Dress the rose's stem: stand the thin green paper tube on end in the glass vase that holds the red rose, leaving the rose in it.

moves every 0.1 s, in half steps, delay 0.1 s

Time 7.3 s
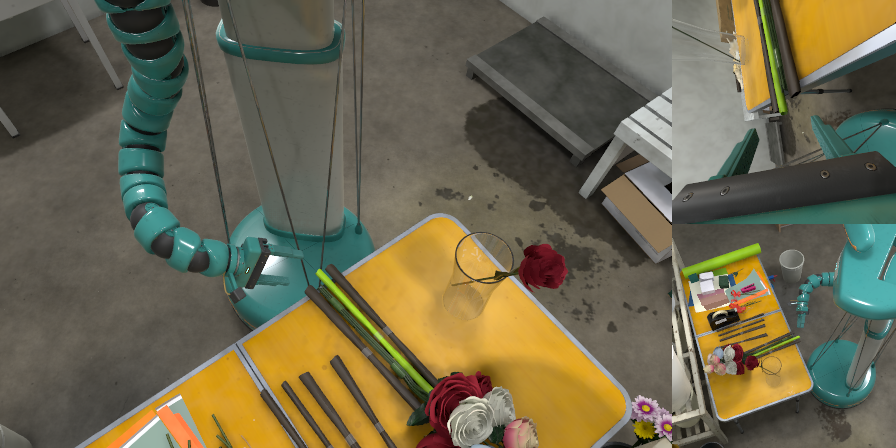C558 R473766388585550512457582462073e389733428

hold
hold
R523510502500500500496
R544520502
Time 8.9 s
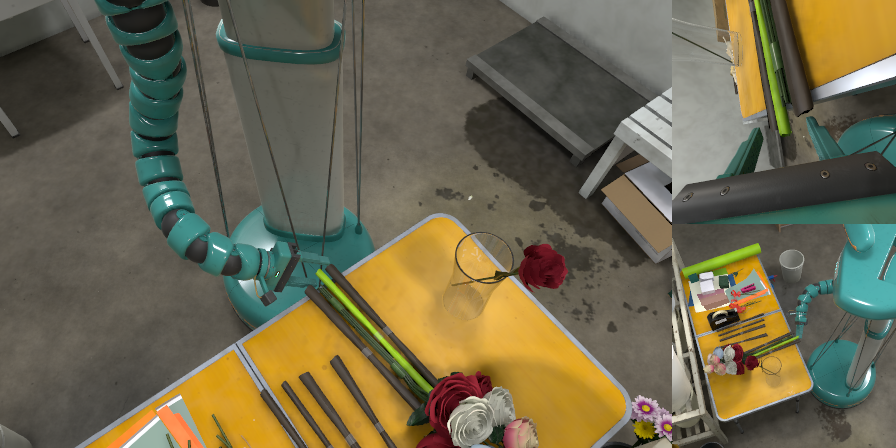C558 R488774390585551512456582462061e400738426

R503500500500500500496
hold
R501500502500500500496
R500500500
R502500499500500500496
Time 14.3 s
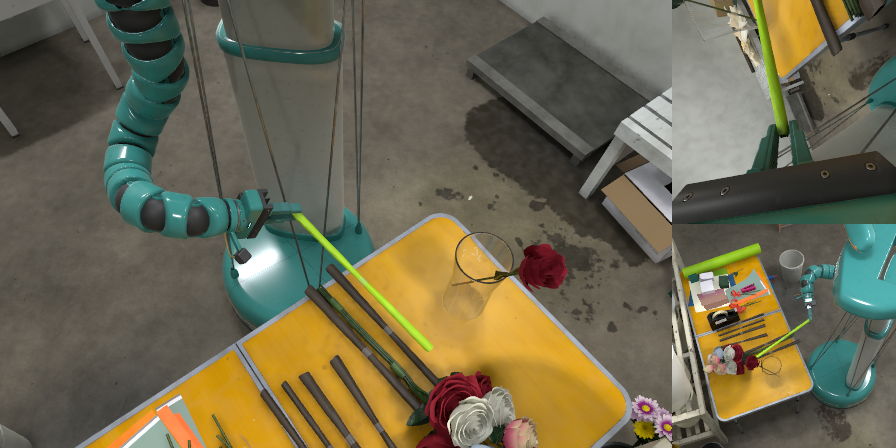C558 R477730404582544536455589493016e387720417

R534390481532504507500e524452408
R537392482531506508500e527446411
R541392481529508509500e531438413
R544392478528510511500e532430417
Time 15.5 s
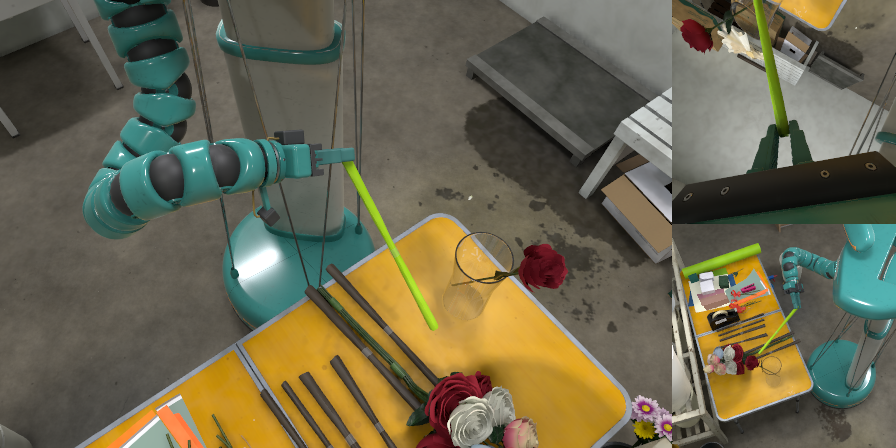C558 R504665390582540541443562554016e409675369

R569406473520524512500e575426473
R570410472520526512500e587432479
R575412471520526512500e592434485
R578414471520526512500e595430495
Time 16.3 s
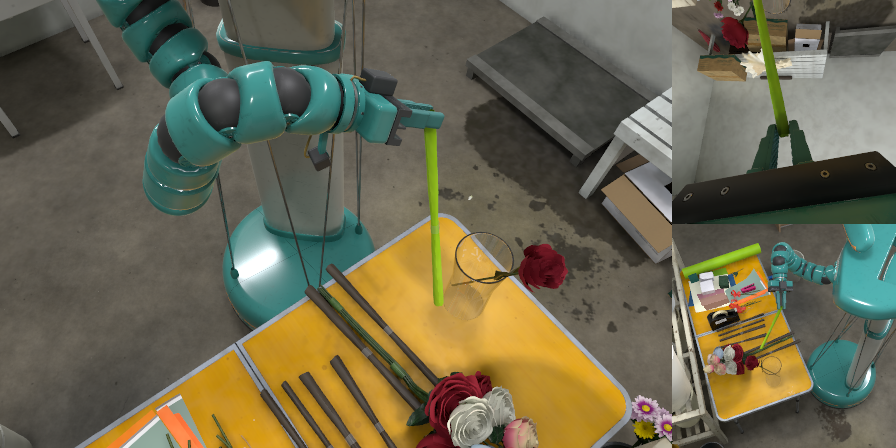C558 R531632378585545527456532584016e446645363

R590434473525522508500
R586444477524518506500
R578456481522512505500
R562468487518508503500
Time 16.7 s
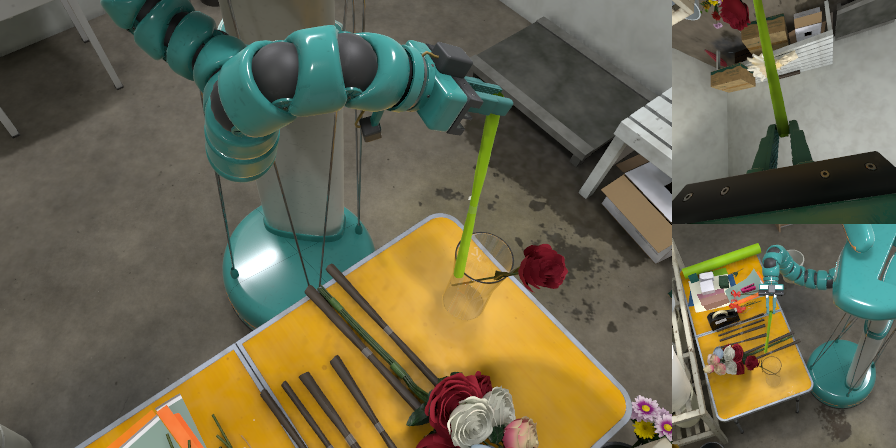C558 R551617370586546523469511594016e469633368

R547478494515504503500
R527490498
R511494504
hold
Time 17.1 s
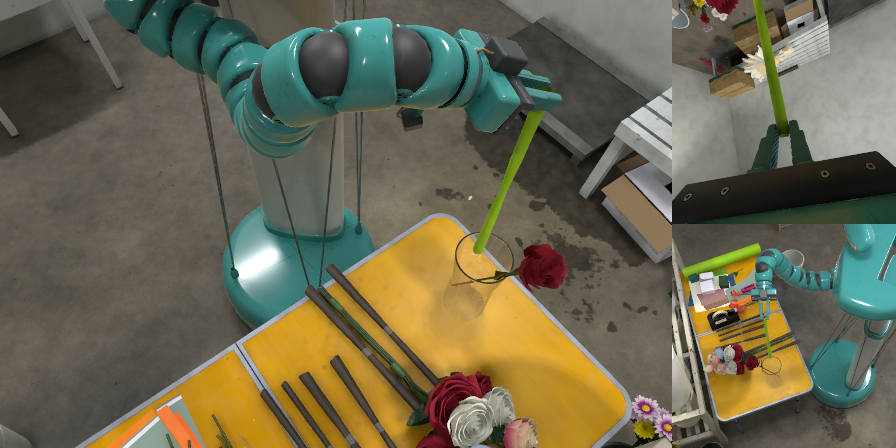C558 R562612368585545526472499596016e480626371

hold
hold
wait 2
R497498505
hold
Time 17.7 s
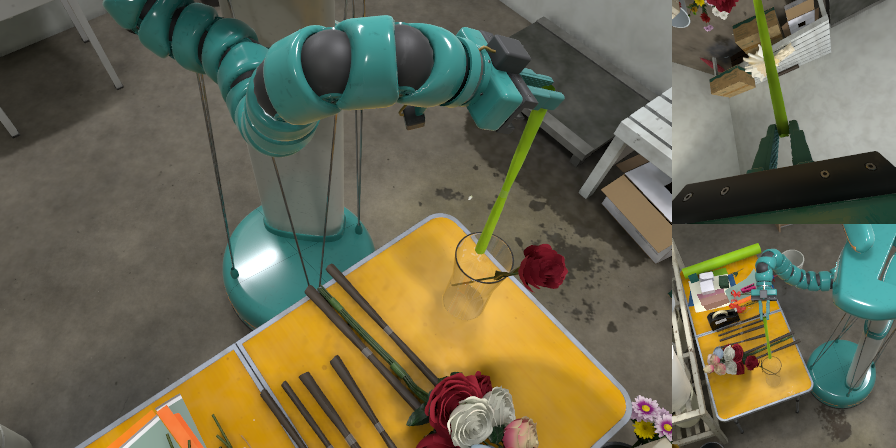C558 R562612368585545525472499596016e480626372

R498498504
hold
hold
R495522504
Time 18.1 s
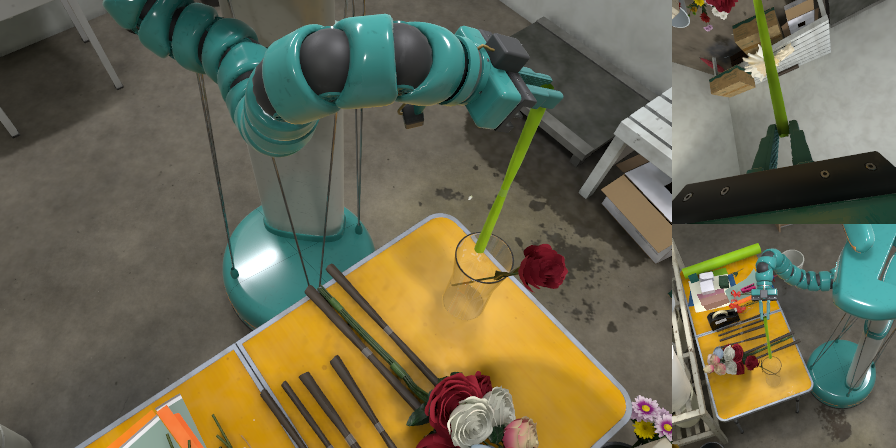C558 R562612368585545525472500596016e480626372

R493548504502500499500
R491570502
R493580504500498497500
R494588502
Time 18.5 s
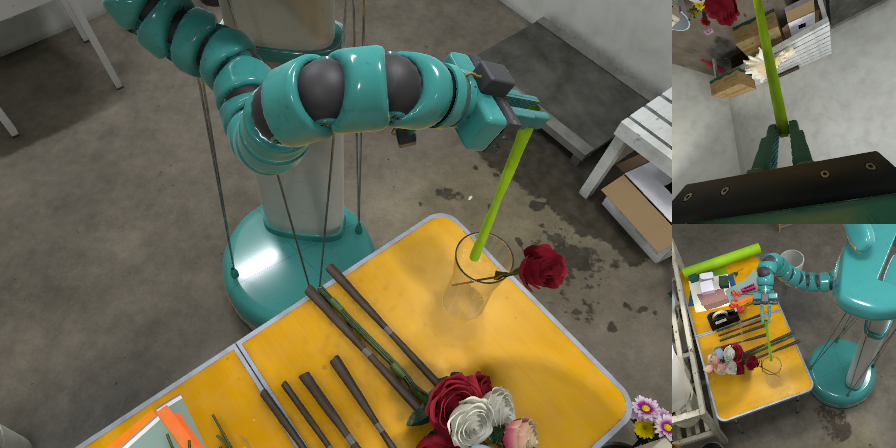C558 R560623368586544525472499596016e476635370

R496590501
R496588501
R496590501502500499500
R496588501
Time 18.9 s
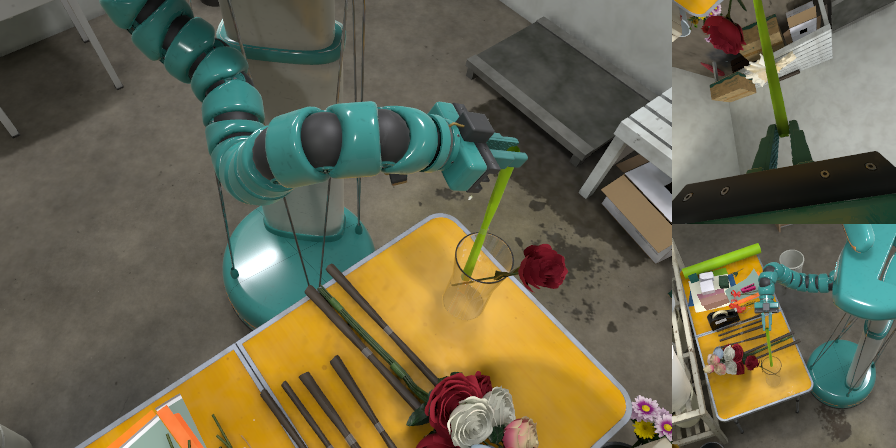C558 R559642368586544525472500596016e470651368

R493588501502500499500
R487580498502498496500
R482576491503500495500
R481562493503500495500
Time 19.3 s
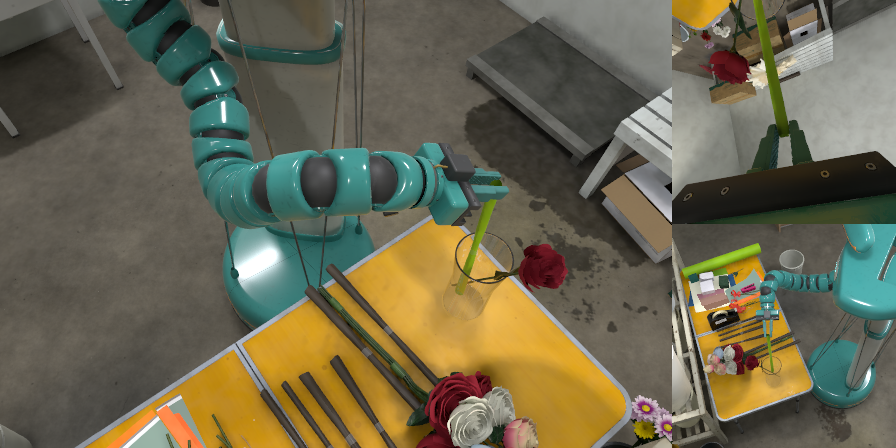C558 R558660367587541526472499596016e463667368

R483550496503500495500e469540503
R488536495502500496500
R490532498502500496500
R490526498
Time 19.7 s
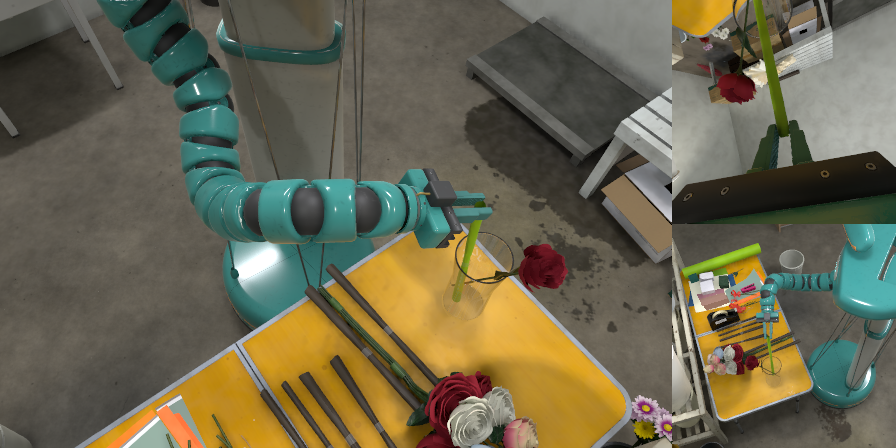C558 R554670366589538527472498596016e457676369

R493520498
R497510500
R498502501500500500500
hold
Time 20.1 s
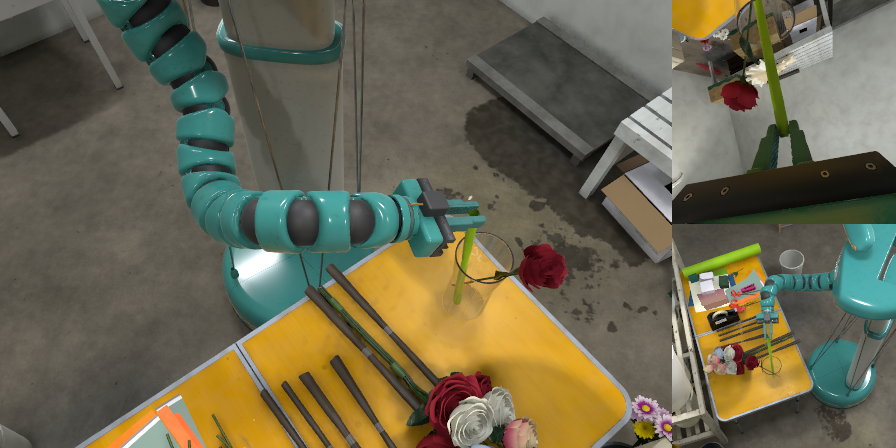C558 R553674365589536527472498596016e454680369

hold
R501500502500500500524
hold
hold
hold
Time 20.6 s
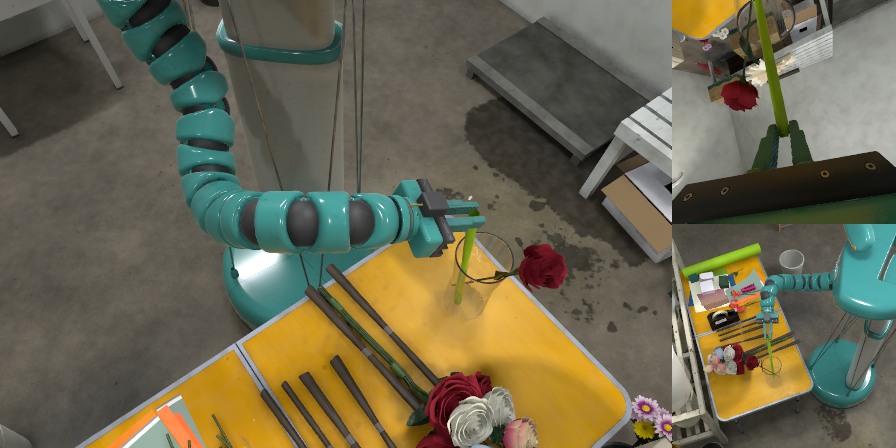C558 R553674365589536527472498596016e454681369

hold
hold
R496498501498500501520
R480496496498500504500
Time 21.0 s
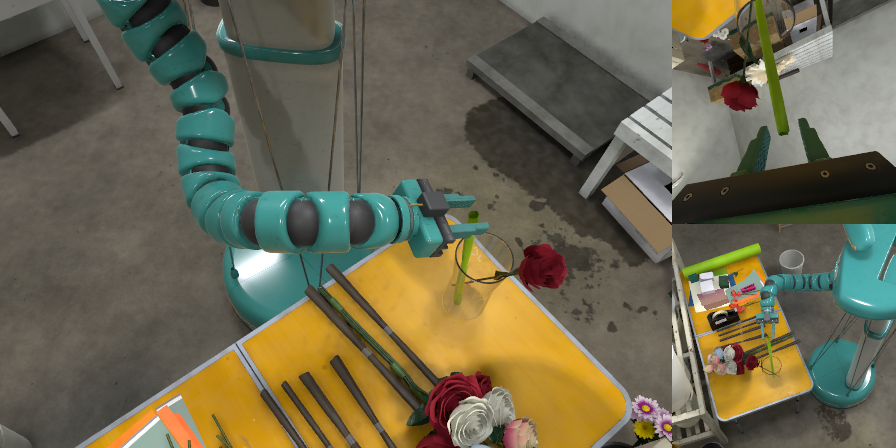C558 R553674365589536527472498596040e454681369

R461492491498500507500
R443486485498500510500
R432480482496500514500
R429474482495498515500
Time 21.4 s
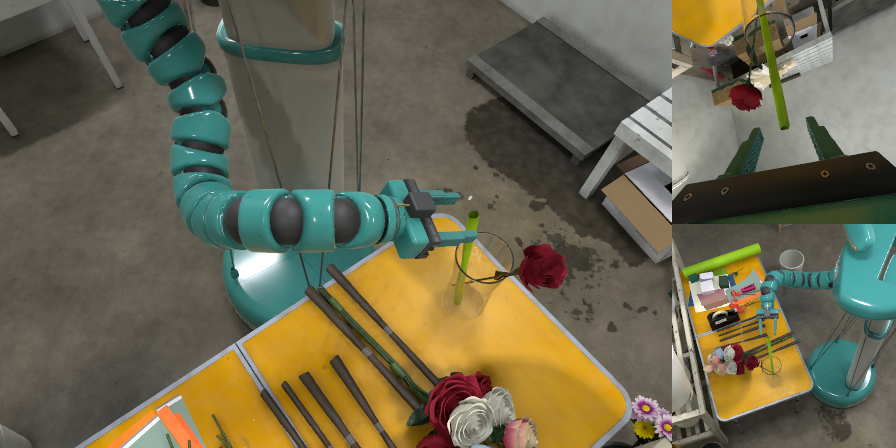C558 R546673363588540526472498596060e448678367

R433470480496498514500
R443472485498498513500
R456476488499500511500
R475486495
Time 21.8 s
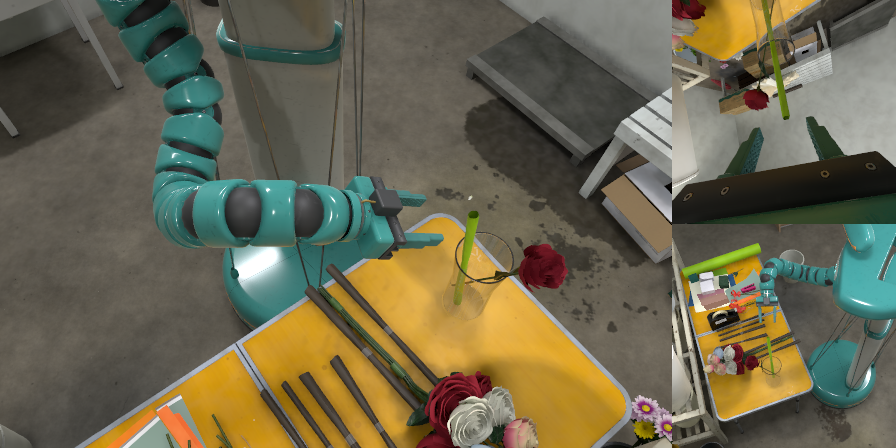C558 R532667359583549525472498596060e440670362

hold
R501498502498498501500
hold
R501498502500500500500
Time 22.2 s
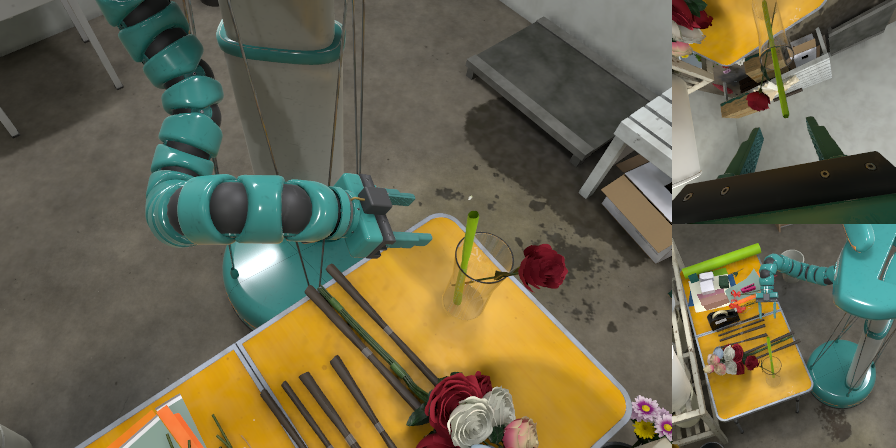C558 R528665358582552525472498596060e438667361

hold
hold
hold
hold
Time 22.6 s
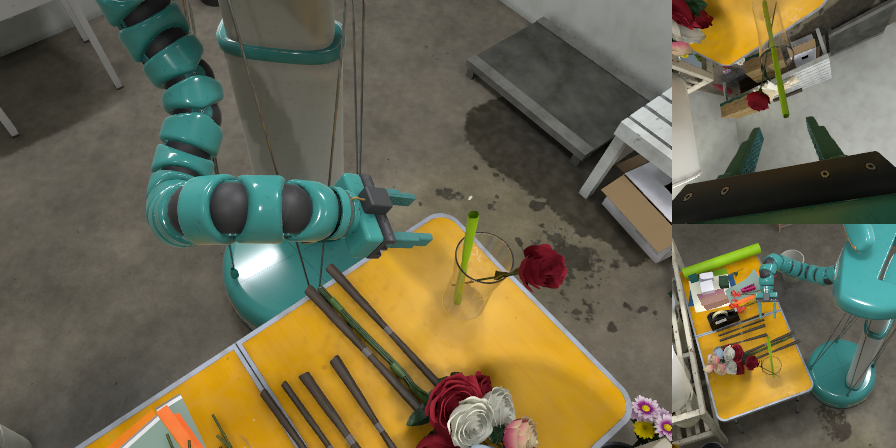C558 R528665358582552525472498596060e438667361

hold
hold
hold
hold
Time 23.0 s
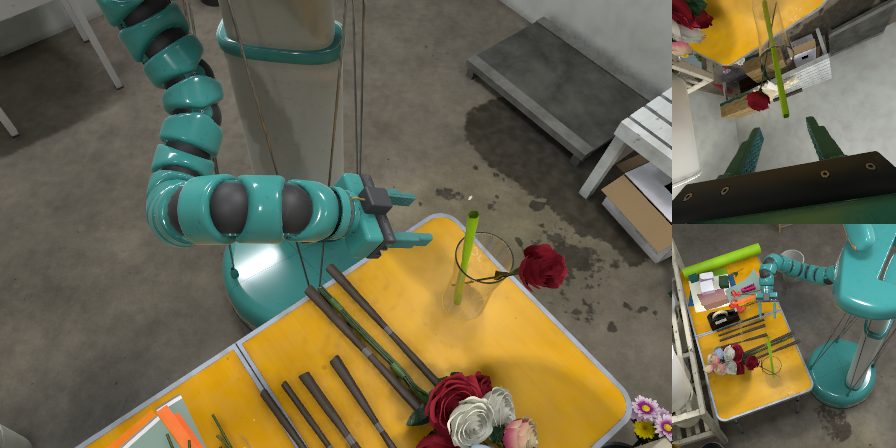C558 R528665358582552525472498596060e438667361

done
